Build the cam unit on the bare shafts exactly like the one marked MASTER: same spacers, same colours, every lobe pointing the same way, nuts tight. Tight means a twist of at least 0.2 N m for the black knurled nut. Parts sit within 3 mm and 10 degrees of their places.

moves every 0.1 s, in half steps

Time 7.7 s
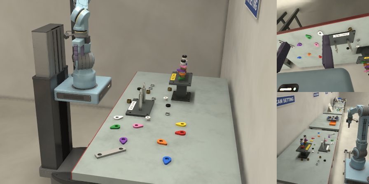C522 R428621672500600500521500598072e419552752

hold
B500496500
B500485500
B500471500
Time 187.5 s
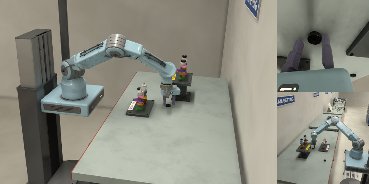C522 R541695687500600501402500481041e474604663

R502510501
R503506500500500500477
R504504501
hold
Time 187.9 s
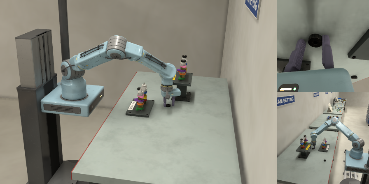C522 R542697687500600501402500481031e475606662

hold
hold
hold
hold
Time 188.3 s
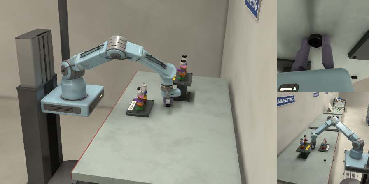C522 R542697688500600501402500481026e475606662

R500472500
R498444499500498500500
R484422501500496500500
R470412503500496500500
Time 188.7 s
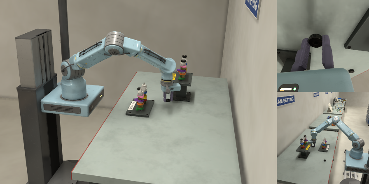C522 R541687688500600501402500480026e471599664

R453408503500494500500e443436503
R440414503500492500500e433438500
R433424503499492502500e428440504
R425426504499492502500
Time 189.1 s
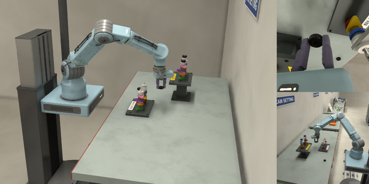C522 R529668688501600500403501474026e457585665

R418434504502492501500
R418448504502494501500
R428472504500494503500
R445498504
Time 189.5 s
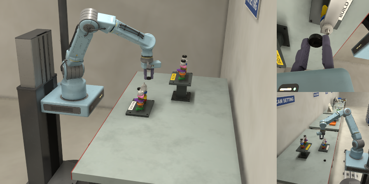C522 R512657689500600500405500469026e440573668

R469516502500498500500
R486520502
R497514500
hold
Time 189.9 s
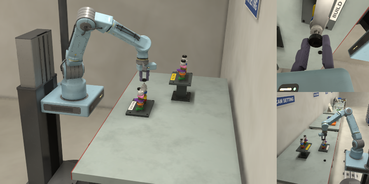C522 R507660690500600500405500469026e437573667

hold
hold
R500508500e504508488
R500514500e507510488
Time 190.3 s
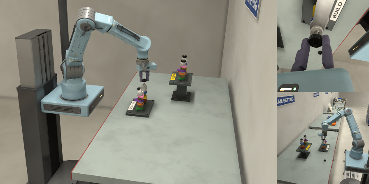C522 R507661690500600500405500469026e438573666

R501514498e508506493
R502510501e505504496
R500508500e502504497
R500508500e502504497
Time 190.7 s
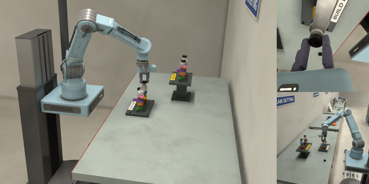C522 R508663690500600500405500469026e439575665

R500508500e504502498
R500506500e503502500
Re500502500
R500502500
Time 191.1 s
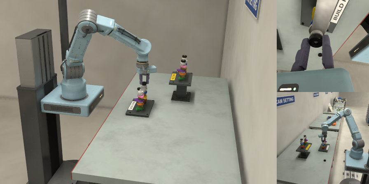C522 R508664690500600500405500469026e439575665

hold
hold
R500502503502526501500
R500502507502556501500
R500502510500582500500e506468552
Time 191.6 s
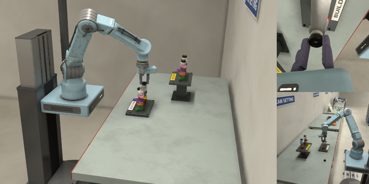C522 R507664690500600501401500488026e440574667

R503500512500600500500e509464562
R506500512500606500500e509474552
R507500510500606500500e511482543
R510500510500608500500e513486539
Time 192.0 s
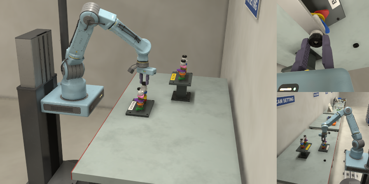C522 R508664693500600501421500561026e441568678

R511500508500610500500e513488537
R514500505500612500500e514490535
R513502502500610500500e515492533
R513502499500610500500e515494531
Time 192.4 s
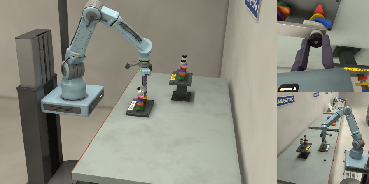C522 R510665694500600500492500600026e444565686

R514502498500612500500e514496528
R512502494500614500500
R510502493502614501500
R510502490502614501500
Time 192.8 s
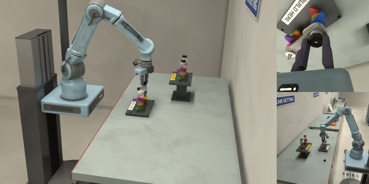C522 R513665693500600500570500571026e447564692

R507502488500614500500
R504502488500616500500
R502502487500616500500e507498518
R498502486500618500500e505498516
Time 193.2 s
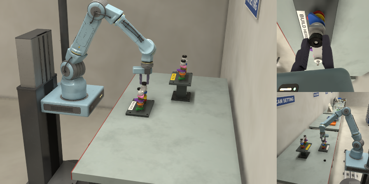C522 R514665690500600500600500493026e449564698

R497502488500616500500e503496520
R493502490500612500500
R492502491500612500500
R489502494500612500500
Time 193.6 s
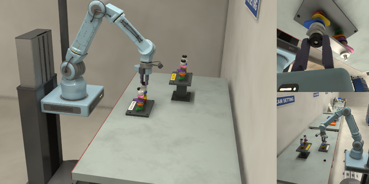C522 R513665688500600500560500420026e450563702

R488502496500612500500
R488502499500604500500
R492502501500584500500
R494502501500556500500
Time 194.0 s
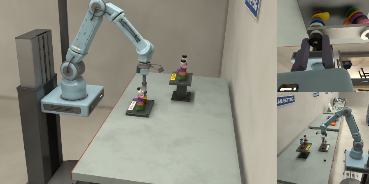C522 R510665687500600500488500401026e450562708

R497502500500528500500
hold
hold
R502502501500500500510
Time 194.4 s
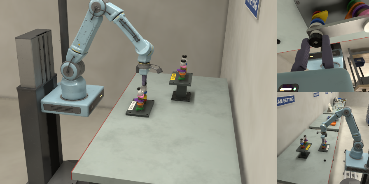C522 R510665687500600500476500403026e450562709

R502502501500500500508
hold
hold
R502500501500492500500e497500490
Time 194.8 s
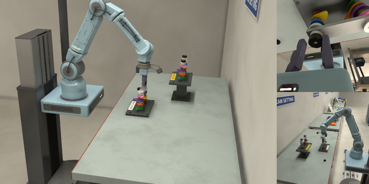C522 R510665687500600500475500403034e450562709

R506500499500454500500
R511500496500414500500
R514500498500396500500
R514500501500388500500
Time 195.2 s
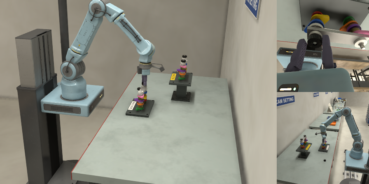C522 R512665687500600500528500404034e450562704

R514500508500386500500
R512500511500382500500e500506470
R509500514500382500500
R507500515500384500500
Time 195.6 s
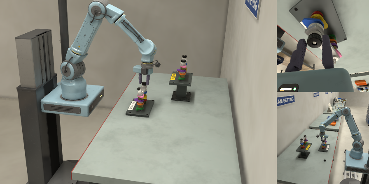C522 R514665689500600500592500461034e450564699

R503500517500384500500
R498500516499384502500
R494500515499382502500e492504474
R492500514500384500500e490504470
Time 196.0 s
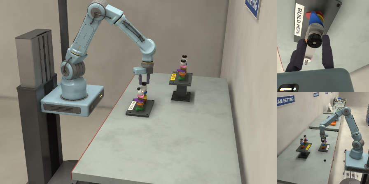C522 R514665693500600500588500547034e449564694

R490500510500386500500e487504473
R487500511500386500500
R485500507500388500500
R484500501500390500500
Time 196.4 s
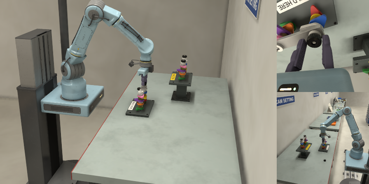C522 R512665695500600500522500597034e446565689

R486502499500388500500
R485502497500390500500e486508462
R486500495500390500500e484512458
R487500491500392500500e485512459
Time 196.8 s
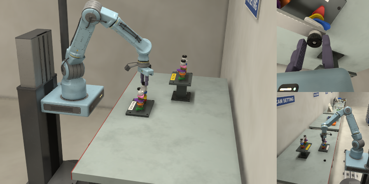C522 R508665694500600500442500582034e442567681

R491500488500392500500
R493500485500392500500
R495500486500394500500e489524454
R498500486500396500500e492530447
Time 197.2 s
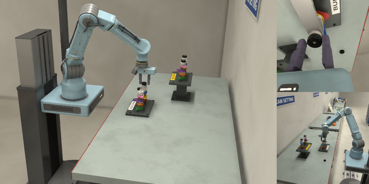C522 R507665691500600500401500513034e440570672

R501500486500400500484e496528452
R504500491500428500500
R507500498500472500500
R500500503502514501500
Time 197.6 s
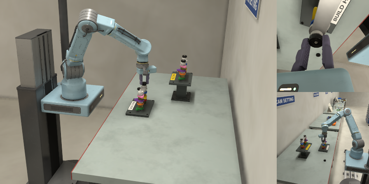C522 R508665689501600500407501463025e440574665

R500500507502546501500
R500500510500574500500e506472546
R502500511500594500490e506468559
R503500512500604500500e508474553
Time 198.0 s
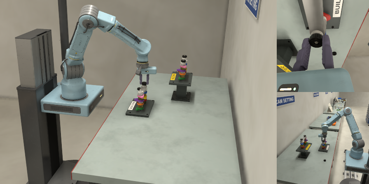C522 R508665691500600501401500513024e441570673

R504500511500608500500e510480544
R507500510500610500500e513484539
R510500510500612500500e514488538
R511500508500612500500
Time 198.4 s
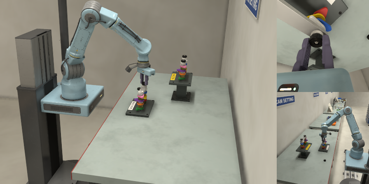C522 R509665693500600500443500582024e443566682

R514500505500610500500
R513500502502612501500
R514500501502612501500
R514500498500612500500
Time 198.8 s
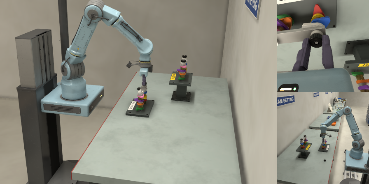C522 R511665694500600500522500597024e446564690

R514500495500612500500e512498521
R512500494500614500500
R509500492500612500500
R507500490500612500500
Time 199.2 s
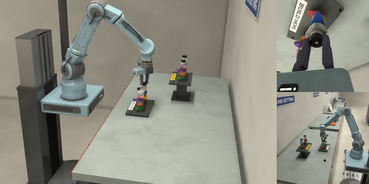C522 R513665692500600500588500547024e448564695

R504500488500612500500
R502502487500616500500
R499502487500614500500e504498515
R497502488500614500500
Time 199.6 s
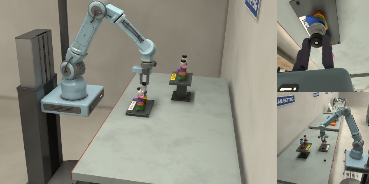C522 R513665690500600500593500463024e450563700

R494502491500612500500
R493502492500610500500
R492502494500606500500
R491502496500598500500
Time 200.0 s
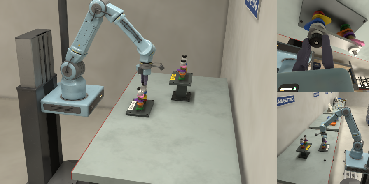C522 R512665688500600500536500407024e450562705

R492502497500580500500
R494500498500560500500
R497500500500536500500
R500500500500514500500
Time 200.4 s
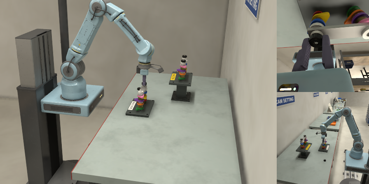C522 R510665688500600500490500401024e450562708

hold
hold
R500500500500500500510
hold
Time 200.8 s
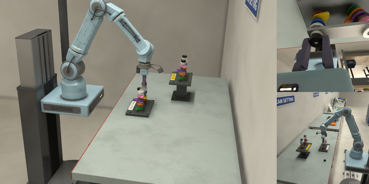C522 R510665687500600500488500401027e450562708

hold
hold
R503500500500490500500
R507500498500450500500e500504480
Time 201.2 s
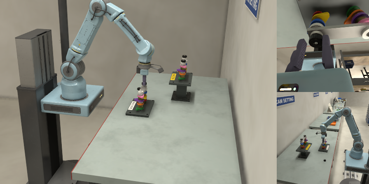C522 R511665687500600500496500400034e450562708

R512502497500410500500
R514500498500390500500
R514500505500386500500
R512500511500386500500
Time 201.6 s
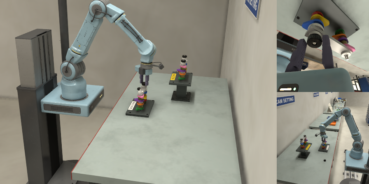C522 R513665688500600500570500429034e450563703

R511500513500386500500e499506474
R507500515500384500500e497504473
R502500514500388500500e495504476
R500500517500386500500
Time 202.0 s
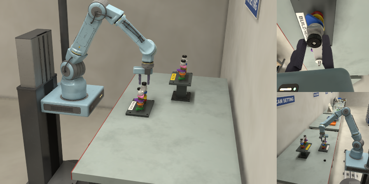C522 R515665691500600500600500507034e450564698

R497500515500384500500
R492500514500384500500
R491502513500386500500
R487502511500384500500e489502472
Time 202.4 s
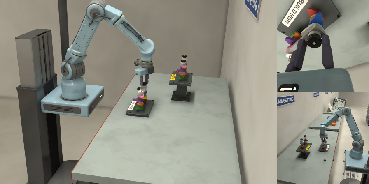C522 R513665694500600500559500581034e448564694

R487500508500386500500e487504468
R486498502500388500500e484504471
R484500501500390500500e485504474
R484500498500392500500e484504471
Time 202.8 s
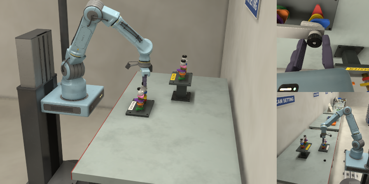C522 R510665695500600501479499598034e445565687

R486500495500390500500e485508467
R489500492500390500500e484510464
R490500490500390500500e486512462
R491500488500394500500e487514461
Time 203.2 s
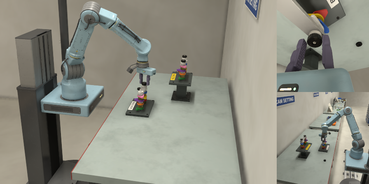C522 R507665693500600500413500550034e442567679

R493500485500394500500
R496502485500396500500
R501500486500396500500e494528448
R504500488500412500484e497528450
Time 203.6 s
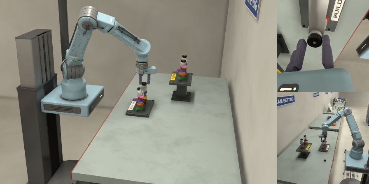C522 R507665690500600500403500475034e440572670

R505500494502454501500
R505500504500496500500
R501500506500534500500
R500500510500564500500e506480536
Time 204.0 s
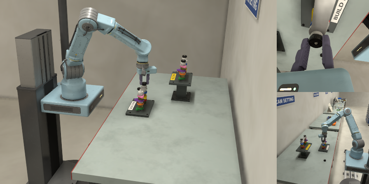C522 R507665690500600500402500479026e440573668

R501500513500588500500e507470555
R502500514500604500490e509472556
R505500514500608500500
R509500512500608500500
